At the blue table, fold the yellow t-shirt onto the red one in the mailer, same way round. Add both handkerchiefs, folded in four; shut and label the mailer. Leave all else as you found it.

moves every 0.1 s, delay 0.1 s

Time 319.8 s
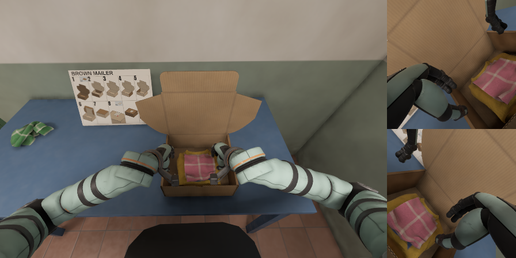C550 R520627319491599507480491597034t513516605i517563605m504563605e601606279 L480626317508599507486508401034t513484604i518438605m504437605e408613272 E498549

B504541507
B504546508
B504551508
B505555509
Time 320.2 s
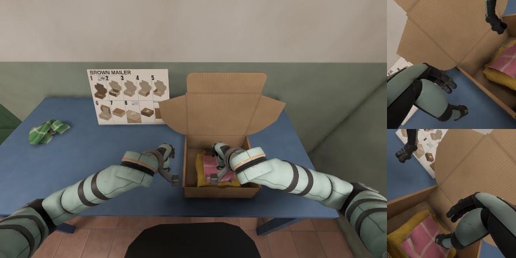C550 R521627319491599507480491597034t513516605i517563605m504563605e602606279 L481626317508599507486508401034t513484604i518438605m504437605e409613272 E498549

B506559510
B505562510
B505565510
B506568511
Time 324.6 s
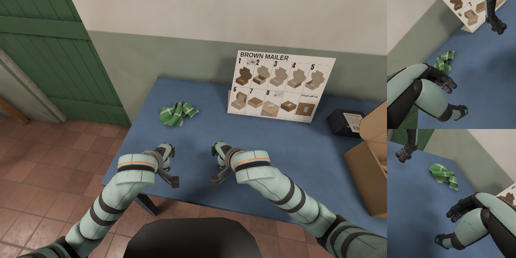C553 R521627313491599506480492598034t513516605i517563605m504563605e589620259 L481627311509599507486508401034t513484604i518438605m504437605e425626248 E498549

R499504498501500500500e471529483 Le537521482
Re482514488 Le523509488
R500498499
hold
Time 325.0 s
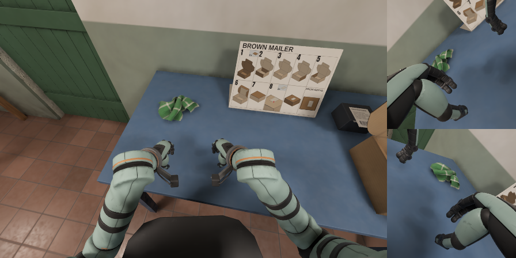C554 R521624311491599507479491597034t513516605i517563605m504563605e578627250 L481624309509599507486508401034t513484604i518438605m504437605e439630239 E498549

hold
hold
E503495
E507488
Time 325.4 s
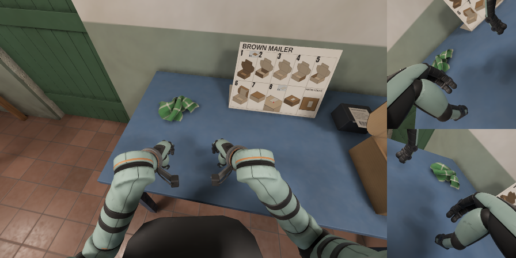C554 R521625311491599507480491598034t513516605i517563605m504563605e579627250 L481624309509599507486508401034t513484604i518438605m504437605e439630239 E498549

E508486
hold
hold
hold
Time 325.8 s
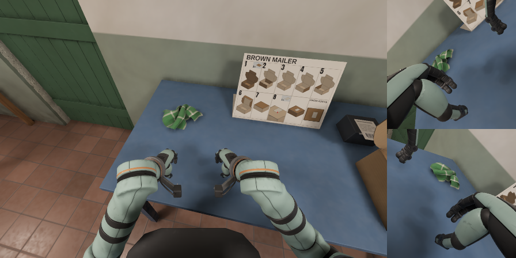C551 R523625310491599507482491598034t513516605i517563605m504563605e579628248 L483625309509599507483508402034t513484604i518438605m504437605e439631240 E500546

hold
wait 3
R501500508500501503500t500498500i500502500m500502500
R502501517499502506500
R504502526499503509500
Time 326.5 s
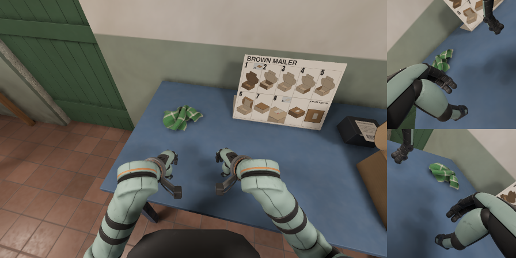C551 R524626313488599507484491598036t513515605i517564605m504564605e580627248 L484625309509599507483508402034t513484604i518438605m504437605e439631241 E500546

R505502532499503511500
R505503535499504512500
R505502535499504512500
R505502535499504512500
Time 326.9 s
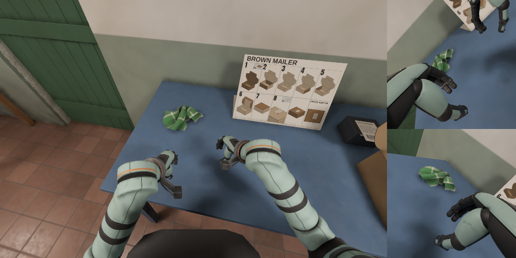C551 R525627327472596505490492599038t513514605i517565605m504565605e582625253 L484625309509599507483508402034t513484604i518438605m504437605e439631240 E500546

R505503535500504512500
R505503535500504512500
R505503535499504513500
R505503535499504513500
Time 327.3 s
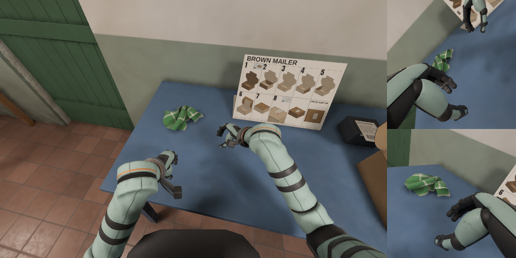C551 R527629343455589505497493600038t513514605i517565605m504565605e583623259 L484625309509599507483508402034t513484604i518438605m504437605e439631240 E500546

R505504535500504512500
R505504535500504512500
R504503535499504512500
R501505534499504511500
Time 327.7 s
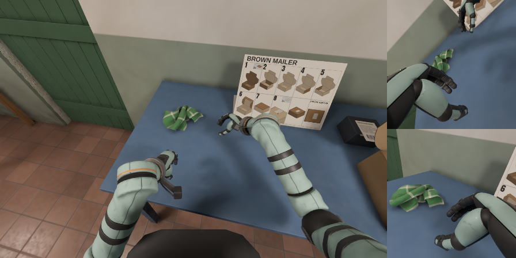C551 R529631359440579507504495600038t513514605i517565605m504565605e582620266 L484625309509599507483508402034t513484604i518438605m504437605e439631240 E500546

R498507533500504509500
R495510532500503508500
R491512531500503506500
R489513531500503505500
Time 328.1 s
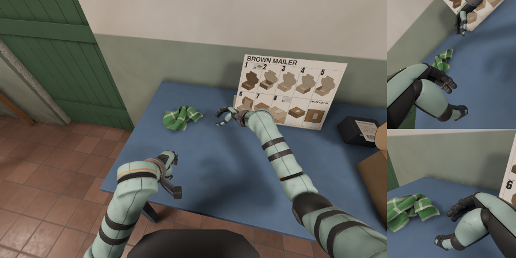C551 R527635374429570508509497600038t513514605i517565605m504565605e577616275 L484625309509599507483508402034t513484604i518438605m504437605e439631240 E500546

R489513531499502506500
R490512529499502505500
R491511526500502504500
R493508519500502503500
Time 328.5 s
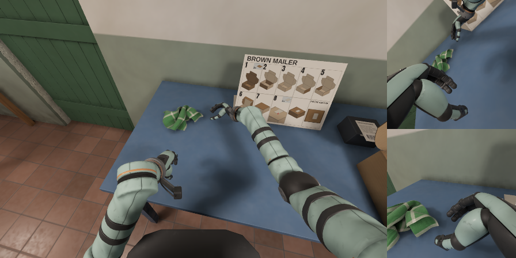C551 R523641388424564509512500599038t513514605i517565605m504565605e569609287 L484625309509599507483508402034t513484604i518438605m504437605e439631240 E500546

R494505513500502502500
R497502506
hold
hold
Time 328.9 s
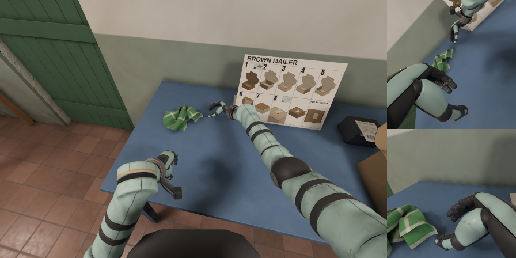C551 R521643393422562511514500599038t513514605i517565605m504565605e564602294 L484625309509599507483508402034t513484604i518438605m504437605e439631240 E500546

hold
R497500499
R494502498
R491504498
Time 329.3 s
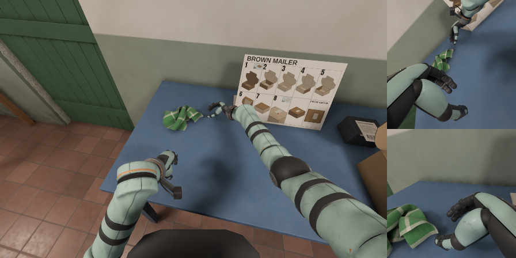C551 R520644393422562511514500599038t513514605i517565605m504565605e563602294 L484625309509599507483508402034t513484604i518438605m504437605e439631240 E500546

R489505497
R488506497
R489506498
R489505499
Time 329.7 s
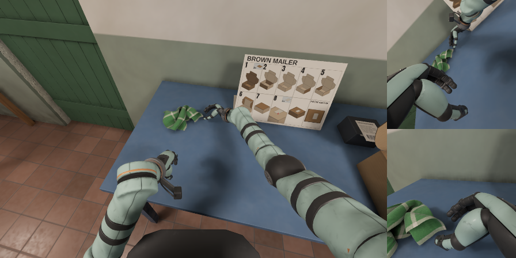C551 R515647392422562511514500599038t513514605i517565605m504565605e559601295 L484625309509599507483508402034t513484604i518438605m504437605e439631240 E500546

R490503500
R493502499
R494501499
hold
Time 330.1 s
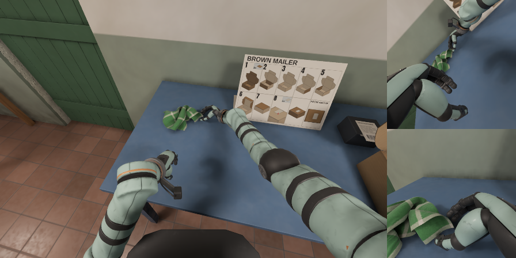C551 R512650393422562511514500599038t513514605i517565605m504565605e555597297 L484625309509599507483508402034t513484604i518438605m504437605e439631240 E500546

hold
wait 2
Rt500504500i500497500m500497500
Rt500506500i500495500m500495500
Ri500495500
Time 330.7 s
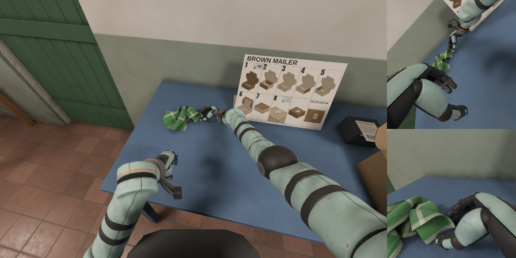C551 R511650393422562511514500599035t513516605i517563605m504564605e554596298 L484625309509599507483508402034t513484604i518438605m504437605e439631240 E500546

Rt500505500i500495500m500495500
Rt500505500i500495500m500495500
Rt500505500i500495500m500495500
Rt500505500i500495500m500495500
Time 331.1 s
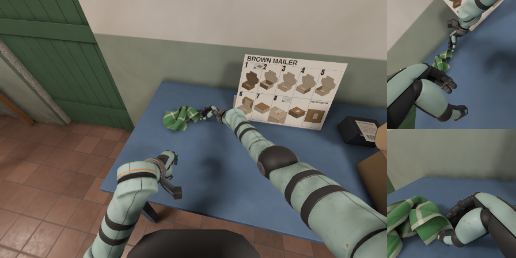C551 R511650393422562511514500599022t513522605i517557605m504557605e554596298 L484625309509599507483508402034t513484604i518438605m504437605e439631240 E500546

Rt500504500i500495500m500495500
Rt500505500i500495500m500495500
Rt500505500i500495500m500495500
Rt500505500i500495500m500495500
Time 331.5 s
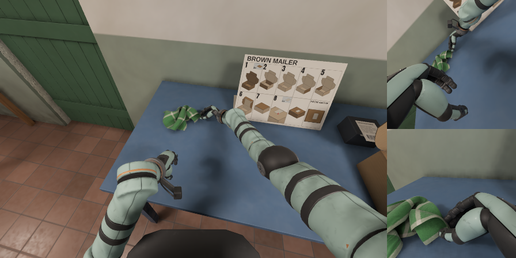C551 R511650393422562511514500599011t513527605i517551605m504551605e554596298 L484625309509599507483508402034t513484604i518438605m504437605e439631240 E500546

Rt500505500i500494500m500495500
Rt500505500i500494500m500495500
Rt500505500i500494500m500495500
Rt500506500i500494499m500495500
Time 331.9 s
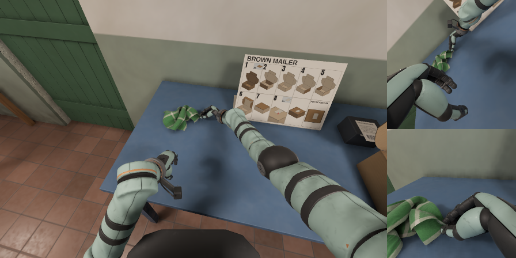C551 R511650393422562511514500599000t513533605i517545606m504546605e554596298 L484625309509599507483508402034t513484604i518438605m504437605e439631240 E500546

Rt500506499i500494498m500495499
Rt500508499i500494498m500494500
Rt500507498m500499499
Rt501512496i499493497m500498498
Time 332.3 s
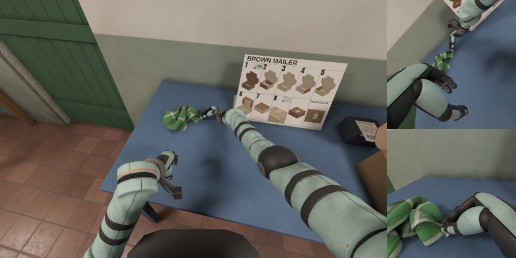C551 R511650393422562511514500599000t513534606i518543606m504541606e554596298 L484625309509599507483508402034t513484604i518438605m504437605e439631240 E500546

Rt501518494i498488495m500495497
hold
hold
hold
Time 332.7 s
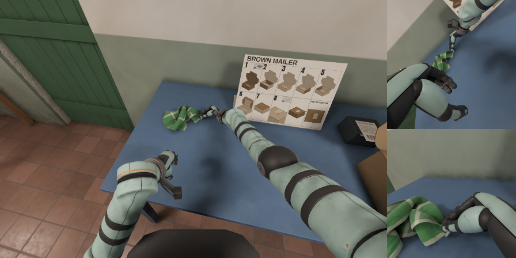C551 R511650393422562511514500599000t512537605i517543606m503540605e554596298 L484625309509599507483508402034t513484604i518438605m504437605e439631240 E500546

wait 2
R501492496
R502485493
R502479490
R503475489
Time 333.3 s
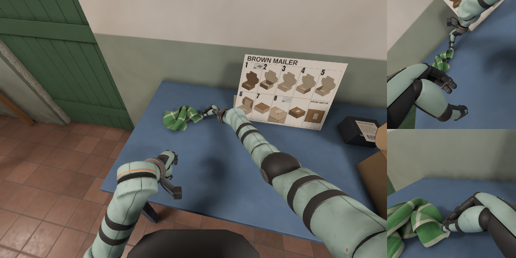C551 R512647392423562511514500599000t512537605i517543606m503540605e558601295 L484625309509599507483508402034t513484604i518438605m504437605e439631240 E500546

R503473489e520512489
R503474488e522507492
R502475487500499500500
R502474486500498499500
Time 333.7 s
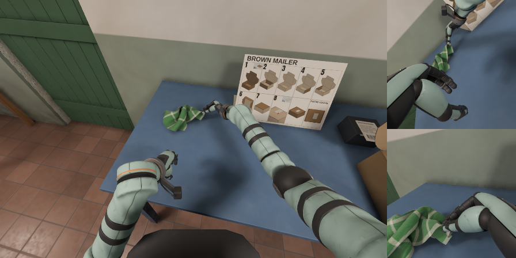C551 R513637387423563511514500599000t512537605i517543606m503540605e567607289 L484625309509599507483508402034t513484604i518438605m504437605e439631240 E500546

R502475486500498499500
R502475486500498499500
R502475486500498498500
R502475486500498498500
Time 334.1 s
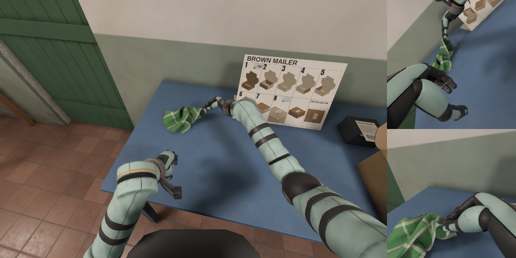C551 R514626381424564510512499599000t512537605i517543606m503540605e572609286 L484625309509599507483508402034t513484604i518438605m504437605e439631240 E500546

R501476485499498498500
R501476486499498498500
R501475486500498498500
R502475486500498498500
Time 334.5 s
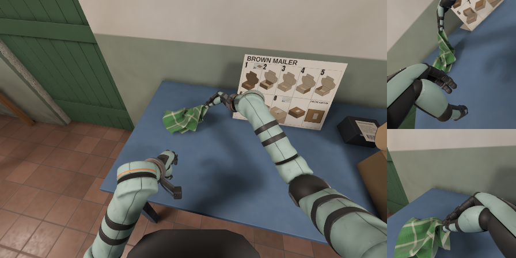C551 R515616375426567507510500600000t512537605i517543606m503540605e576609285 L484625309509599507483508402034t513484604i518438605m504437605e439631240 E500546

R502476486500498498500
R502476486500498498500
R502475485500498498500
R501475485500498498500
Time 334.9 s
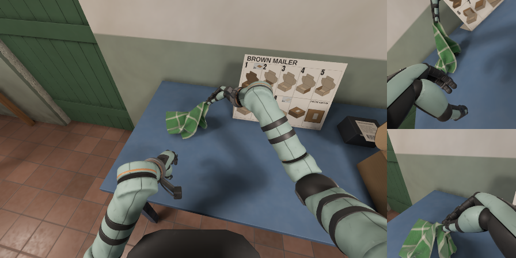C551 R516606370428569506507499600000t512537605i517543606m503540605e580608285 L484625309509599507483508402034t513484604i518438605m504437605e439631240 E500546

R501476486499498498500
R502476486499498498500
R502475486500499497500
R501475486500499497500
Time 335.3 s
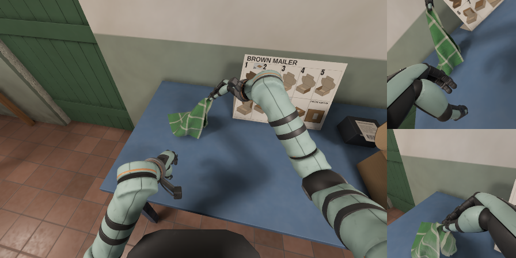C551 R517596363430571504505500600000t512537605i517543606m503540605e584604287 L484625309509599507483508402034t513484604i518438605m504437605e439631240 E500546

R502476486500498498500
R502476486500498498500
R502475485499498498500
R501475485499498498500e505487508
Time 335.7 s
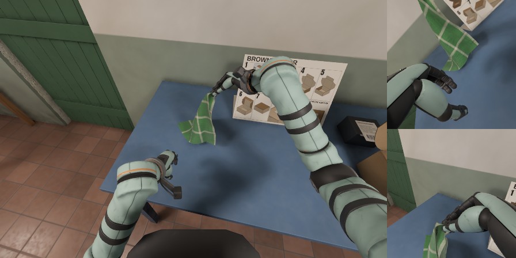C551 R518586358433574503503499600000t512537605i517543606m503540605e587599290 L484625309509599507483508402034t513484604i518438605m504437605e439631240 E500546

R501477487500498498500
R501479488500498498500
R501483490
R501488493500499499500
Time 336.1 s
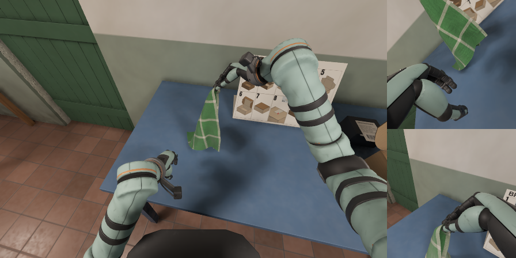C551 R519576352435576501500500600000t512537605i517543606m503540605e590593293 L484625309509599507483508402034t513484604i518438605m504437605e439631240 E500546

R500493496
hold
hold
hold
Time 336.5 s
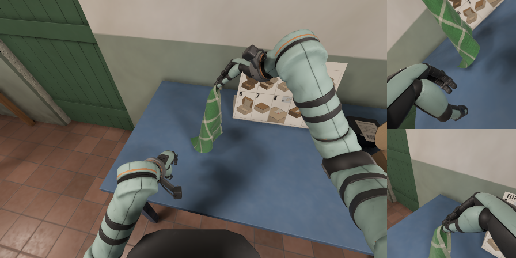C551 R519573350436577500500500600000t512537605i517543606m503540605e591591294 L484625309509599507483508402034t513484604i518438605m504437605e439631240 E500546

hold
hold
hold
hold
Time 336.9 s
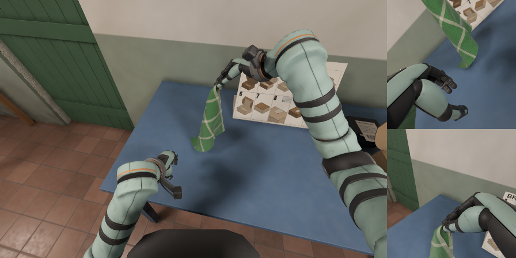C551 R519573350436577500500500600000t512537605i517543606m503540605e591591294 L484625309509599507483508402034t513484604i518438605m504437605e439631240 E500546

hold
hold
hold
hold
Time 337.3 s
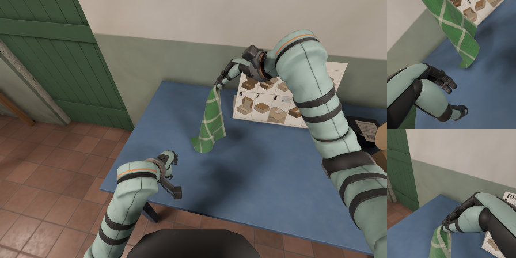C551 R519573350436577500500500600000t512537605i517543606m503540605e591591294 L484625309509599507483508402034t513484604i518438605m504437605e439631240 E500546

hold
hold
hold
hold
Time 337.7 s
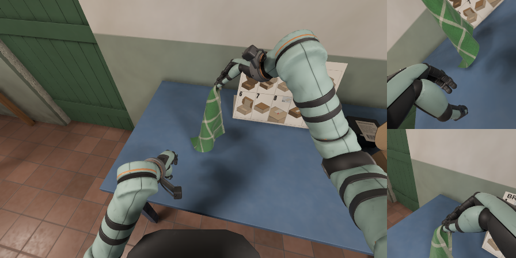C551 R519573350436577500500500600000t512537605i517543606m503540605e591591294 L484625309509599507483508402034t513484604i518438605m504437605e439631240 E500546

hold
hold
hold
hold
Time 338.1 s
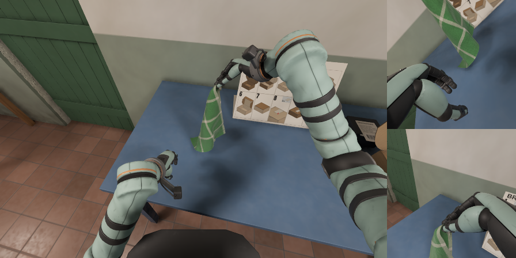C551 R519573350436577500500500600000t512537605i517543606m503540605e591591294 L484625309509599507483508402034t513484604i518438605m504437605e439631240 E500546

hold
hold
hold
hold
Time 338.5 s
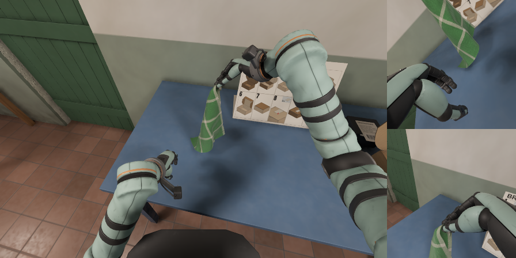C551 R519573350436577500500500600000t512537605i517543606m503540605e591591294 L484625309509599507483508402034t513484604i518438605m504437605e439631240 E500546

hold
hold
hold
hold
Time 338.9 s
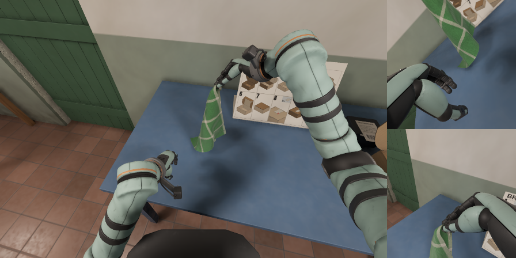C551 R519573350436577500500500600000t512537605i517543606m503540605e591591294 L484625309509599507483508402034t513484604i518438605m504437605e439631240 E500546

hold
hold
hold
hold
